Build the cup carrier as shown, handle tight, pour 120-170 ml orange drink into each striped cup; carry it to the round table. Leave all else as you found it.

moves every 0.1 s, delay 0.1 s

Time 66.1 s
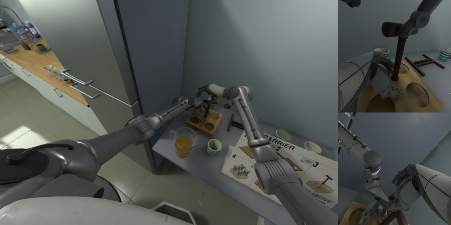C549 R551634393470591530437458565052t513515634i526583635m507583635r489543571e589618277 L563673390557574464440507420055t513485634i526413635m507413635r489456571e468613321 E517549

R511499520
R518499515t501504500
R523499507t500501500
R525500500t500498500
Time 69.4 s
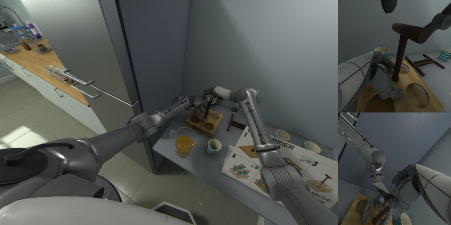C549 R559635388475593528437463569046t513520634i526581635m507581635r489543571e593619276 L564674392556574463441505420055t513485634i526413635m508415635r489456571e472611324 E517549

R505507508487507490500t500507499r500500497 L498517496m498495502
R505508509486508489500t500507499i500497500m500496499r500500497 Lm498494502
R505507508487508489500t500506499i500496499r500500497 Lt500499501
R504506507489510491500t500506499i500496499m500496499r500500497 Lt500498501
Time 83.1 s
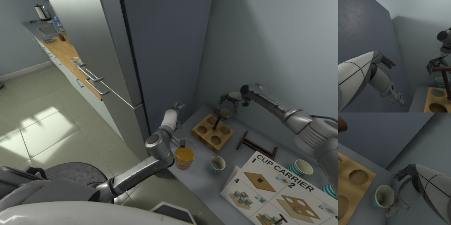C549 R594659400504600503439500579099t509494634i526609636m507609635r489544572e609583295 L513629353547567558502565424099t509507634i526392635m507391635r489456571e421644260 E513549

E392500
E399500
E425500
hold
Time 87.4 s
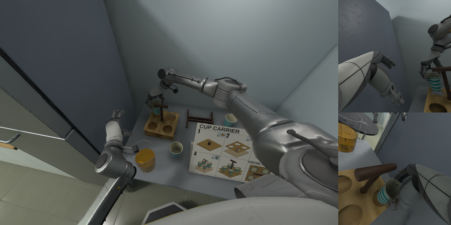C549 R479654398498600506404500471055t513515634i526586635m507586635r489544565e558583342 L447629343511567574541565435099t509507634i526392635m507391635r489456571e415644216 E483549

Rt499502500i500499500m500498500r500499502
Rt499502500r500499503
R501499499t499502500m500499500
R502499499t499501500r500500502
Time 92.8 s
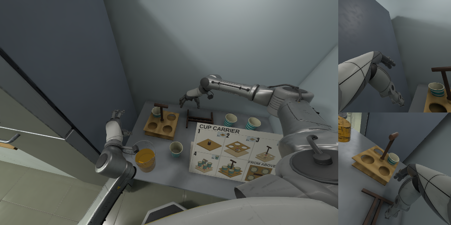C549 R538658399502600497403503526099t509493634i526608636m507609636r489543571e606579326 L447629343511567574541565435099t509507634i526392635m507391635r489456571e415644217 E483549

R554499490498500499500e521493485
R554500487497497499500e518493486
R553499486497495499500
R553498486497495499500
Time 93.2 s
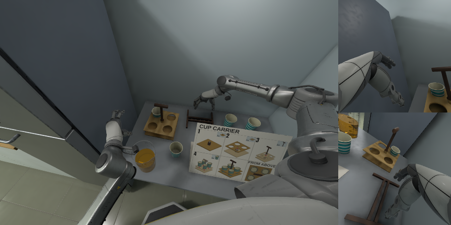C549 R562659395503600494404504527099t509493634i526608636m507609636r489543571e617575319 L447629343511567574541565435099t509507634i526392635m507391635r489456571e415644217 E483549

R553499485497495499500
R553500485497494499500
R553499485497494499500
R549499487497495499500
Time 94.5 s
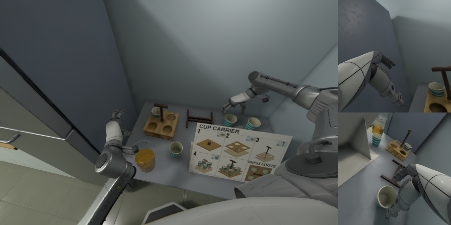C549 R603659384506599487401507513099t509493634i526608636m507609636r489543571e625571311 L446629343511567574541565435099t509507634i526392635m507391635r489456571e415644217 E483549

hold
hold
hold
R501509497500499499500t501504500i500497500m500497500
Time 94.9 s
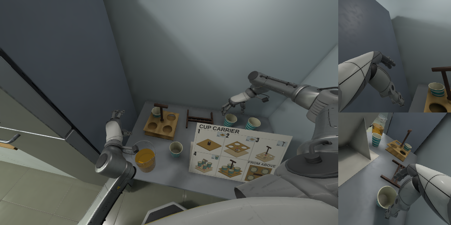C549 R603659384506599487401507513099t509493634i526608636m507609636r489543571e625571311 L446629343511567574541565435099t509507634i526392635m507391635r489456571e415644217 E483549

R502519496t501507500i500493500m500494500
R501523497t502510500i500491500m500491500
R500522498t502510500i500490500m500489500
R500520498t502511500i500490500m500489500
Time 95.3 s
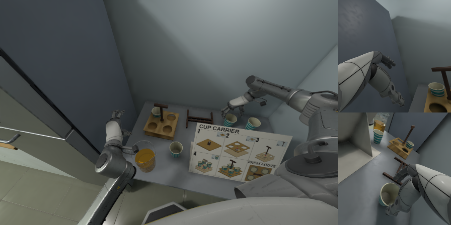C549 R604668383506599487401508512080t511503634i525599636m507600636r489543571e622578313 L446629343511567574541565435099t509507634i526392635m507391635r489456571e415644217 E483549

R500517498t502511501i500489500m500489500
R499509498t501505500i500496500m500495500
Rt501504500i500496500m500495500
Rt499500500i500500499m500499500
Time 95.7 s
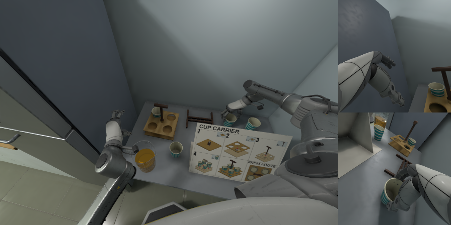C549 R604673383506599487401508512063t512511634i526590636m507591636r489543571e620581313 L446629343511567574541565435099t509507634i526392635m507391635r489456571e415644216 E483549

Rt500505500i500497500m500497499r500501498
R499499499t500510500i500496500m500496499r500500497
Rt500511499m500495499r500500497
Rt500511499i499494500m500493499r500500497
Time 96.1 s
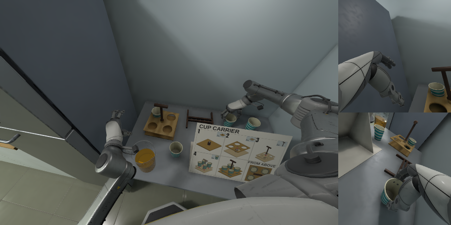C549 R604673383507599487401508512060t512513634i526589636m507590635r489543569e620581314 L446629343511567574541565435099t509507634i526392635m507391635r489456571e415644217 E483549

Rt500511499i499493499m500492499r500500497
Rt500510499i499492499r500500497
Rt500510499r500501497
R496491499500501500500t500511499i500494500r500501497
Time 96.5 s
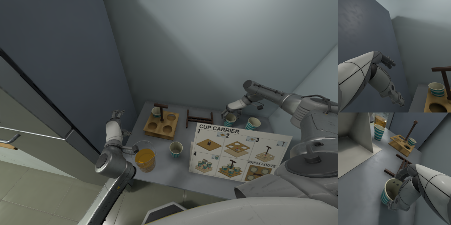C549 R604673383507599487401508512057t513515634i525587635m507588635r489544565e620581314 L446629343511567574541565435099t509507634i526392635m507391635r489456571e415644217 E483549

R490477501500503500500t500510499i500495500r500501497
R478472504501506501500t499509499i500496500m500495499r500501497
R462479508501510501500t499507500i500497500m500496500
R451487510500512500500t499504500i500498500m500498500r500501499e498492506
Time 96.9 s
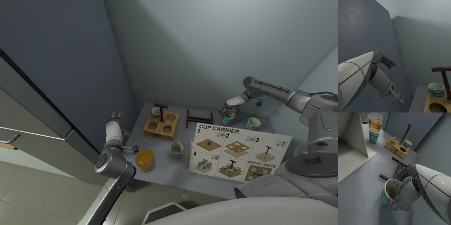C549 R597665385505599487402508518055t513515634i526586635m507587635r489545562e623577312 L446629343511567574541565435099t509507634i526392635m507391635r489456571e415644217 E483549

R447490512500513500500t499502500i500499500r500501501
R446489512500514501500t499501500m500499500r500500502
R447489511501514501500t498500500i500500499r500499503
R447489510501513500500t498500500r500499504
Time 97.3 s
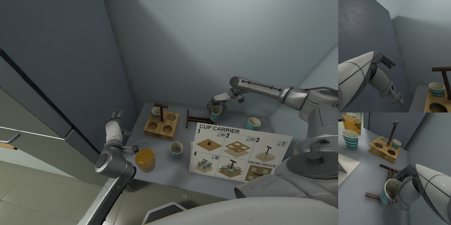C549 R575661390503599486408508537056t513515634i526586635m507588635r489546563e622573314 L447629343511567574541565435099t509507634i526392635m507391635r489456571e415644216 E483549

R447489509501513500500t499501500m500500499r500499504
R446490508501513500500t499504500i500499501m500499500e485499515
R446490508501513501500t499506500i500498501m500498500r500500499e483500516
R445489508501513501500t499507499i499497500m500497500r500501497
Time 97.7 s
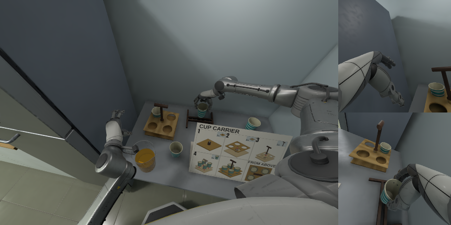C549 R550657395500599485418508556056t513515634i526587635m507588636r489544567e615572321 L447629343511567574541565435099t509507634i526392635m507391635r489456571e415644217 E483549

R446490506501513500500t499506499
R446490506501513500500t499505499i500496499m500495499r500501498
R446490505501512500500t498503499i500497500m500496499
R446493499501510500500t498502500m500497500r500499501
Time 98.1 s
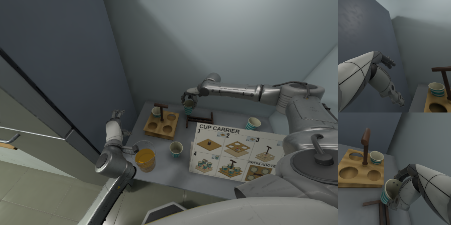C549 R530653398497599486428508569055t513515634i526586635m507587635r489546563e609575326 L447629343511567574541565435099t509507634i526392635m507391635r489456571e415644217 E483549

R447499490501507500500t498502500i500499500m500498500r500499502
R453503484501504500500t499502500i500499500m500499500r500499503
R462504481t499502500r500499503
R474504485t499502500r500499503
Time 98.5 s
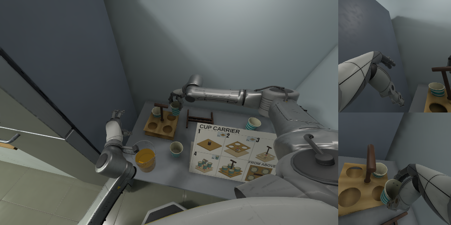C549 R509653394496599486435508575056t513514634i526585635m507587635r489545566e598583330 L447629343511567574541565435099t509507634i526392635m507391635r489456571e416644217 E483549

R488502492t499502500
Rt499502500r500500502
Rt500502500
Rt500502500
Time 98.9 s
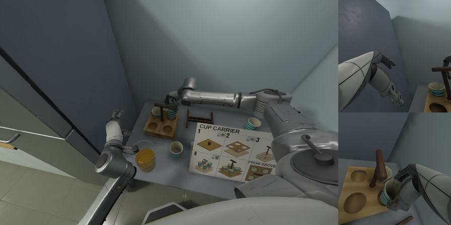C549 R504654392496599487435508575056t513514634i526585635m507587635r489544569e595586330 L447629343511567574541565435099t509507634i526392635m507391635r489456571e416644217 E483549

Rt500502500
R499500499t500502500
R498507499t499503500
R498515500t499503500
R498518500t499503500
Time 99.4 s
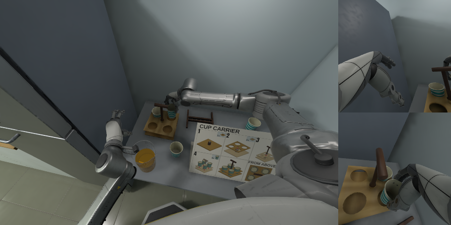C549 R504657392496599486435508575056t513514634i526585635m507587635r489544569e595587330 L447629343511567574541565435099t509507634i526392635m507391635r489456571e416644217 E483549

R499518500t499503500r500500499
R500518498t499503500
R500518497t499503500
R500518497t499503499
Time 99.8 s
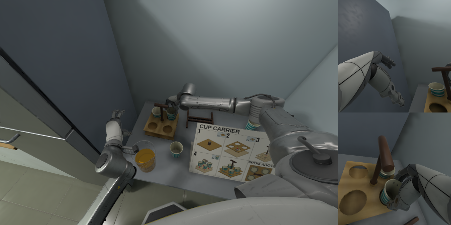C549 R504665392496599486435508575056t513514634i526585635m507587635r489544568e592592329 L447629343511567574541565435099t509507634i526392635m507391635r489456571e416644217 E483549

R500516497t499503499e494507499
R500509498t499503499
Rt499503500
Rt499502500
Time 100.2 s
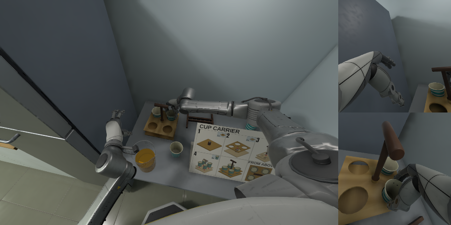C549 R504671391496599486435508575056t513514634i526585635m507587635r489544568e591595328 L447629343511567574541565435099t509507634i526392635m507391635r489456571e416644217 E483549

Rt499502500
Rt500502500m500499500
Rt500501500i500499500
Rt500499500i500501500m500501500
hold
Rt500499500i500502500m500502500
Rt500499500i500502500
Rt499497500i500503500m500503500
Rt499494500i500507500m500506500r500500501
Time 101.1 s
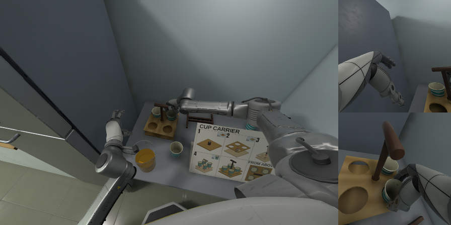C549 R504671391496599486435508575060t512512634i526587635m507589635r489544568e591595328 L447629343511567574541565435099t509507634i526392635m507391635r489456571e416644217 E483549

Rt499491500i500510500m500509500r500500502
Rt498490500i500512500m500511500
Rt498489500i500512500m500511500r500500502
Rt498489500i500511500m500511500
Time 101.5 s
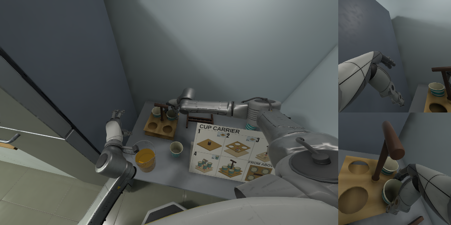C549 R504671391496599486435508575081t511502634i526599635m507600635r489544570e591595328 L447629343511567574541565435099t509507634i526392635m507391635r489456571e416644217 E483549

Rt499493500
hold
hold
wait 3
R499496499
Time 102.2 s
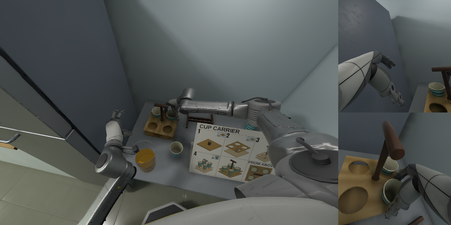C549 R504671391496599486435508575099t509493634i526608635m507609635r489544571e591595328 L447629343511567574541565435099t509507634i526392635m507391635r489456571e416644217 E483549

R500482498
R503468498
R517468496501498499500
R533478494501496499500
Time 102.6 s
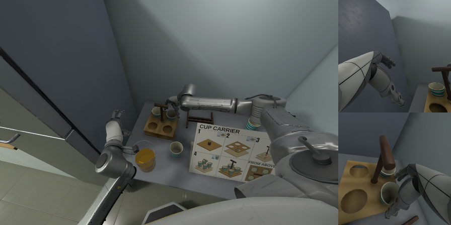C549 R505662391496599487434507575099t509493634i526608635m507609635r489544571e593591329 L447629343511567574541565435099t509507634i526392635m507391635r489456571e416644216 E483549

R545489493501494499500
R550496494500493499500
R551500494500493498500
R552501493500493498500e528474488
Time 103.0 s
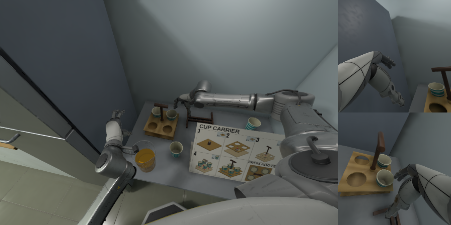C549 R527658389500599489427507568099t509493634i526608635m507609635r489544571e610580323 L447629343511567574541565435099t509507634i526392635m507391635r489456571e415644217 E483549

R552500493501493498500
R552498494501493499500
R551499493500493499500
R552499493500493498500
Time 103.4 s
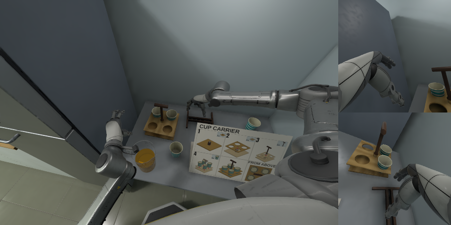C549 R549659386503600491421508560099t509493634i526608635m507609635r489544571e621569317 L447629343511567574541565435099t509507634i526392635m507391635r489456571e415644217 E483549

R552499493501492498500
R551499493501492498500
R550499493501491498500
R551499493500490498500
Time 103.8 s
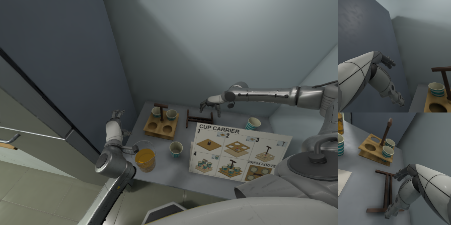C549 R569659384506600493415509552099t509493634i526608635m507609635r489544571e627563312 L447629343511567574541565435099t509507634i526392635m507391635r489456571e415644217 E483549

R551498493500489498500
R552499493501488498500
R551499493501487498500
R551499493500487498500e503501495
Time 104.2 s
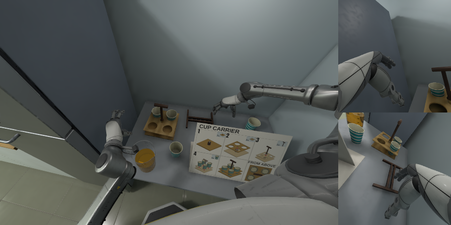C549 R594659381509600496407510535099t509493634i526608635m507609635r489544571e632561305 L447629343511567574541565435099t509507634i526392635m507391635r489456571e415644217 E483549

R551500493500487498500
R551500493501486498500
R552500493501486497500
R552499493501487497500
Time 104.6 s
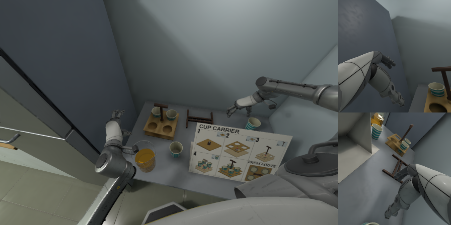C549 R613659379511599500402511518099t509493634i526608635m507609635r489544571e633561303 L446629343511567574541565435099t509507634i526392635m507391635r489456571e415644217 E483549

R551499493500487498500
R550499493500487498500
R543500493500488497500e489512513
R535500495500491497500e487509514
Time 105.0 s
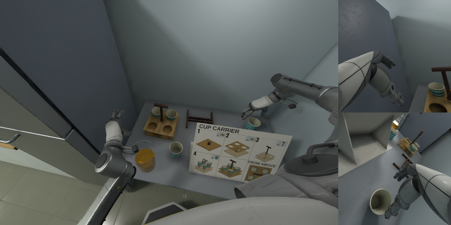C549 R635659377513599504401513500099t509493634i526608635m507609635r489544571e632566304 L446629343511567574541565435099t509507634i526392635m507391635r489456571e415644217 E483549

R519499497500495498500
R506499498
hold
hold
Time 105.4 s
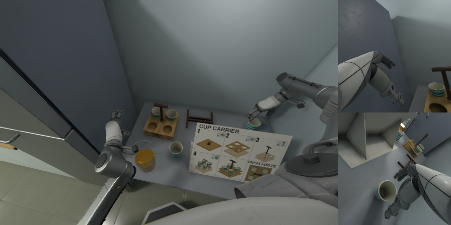C549 R642659376514599505401514493099t509493634i526608635m507609635r489544571e629568307 L446629343511567574541565435099t509507634i526392635m507391635r489456571e415644217 E483549

hold
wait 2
R498499498
hold
hold
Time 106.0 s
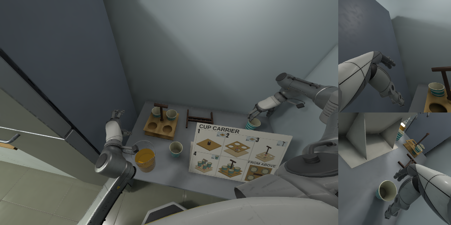C549 R642659376515599505401515493099t509493634i526608635m507609635r489544571e629568307 L446629343511567574541565435099t509507634i526392635m507391635r489456571e415644217 E483549

hold
R496508497t500502500i500496500m500497500
R492518495t501506500i500493500m500493500
R492521495t501509500i500490500m500490500
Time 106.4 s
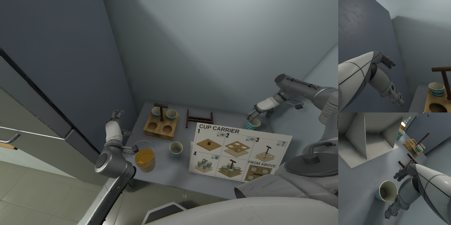C549 R641662375515599505401515493096t509495634i526606635m507607635r489544571e629569307 L446629343511567574541565435099t509507634i526392635m507391635r489456571e415644217 E483549

R495520497500500499500t502510500i500490500m500489500
R497519498t502510500i500489500m500489500
R498516498t502510500i500489500m500489500
R499509498t502510500i500495500m500495500
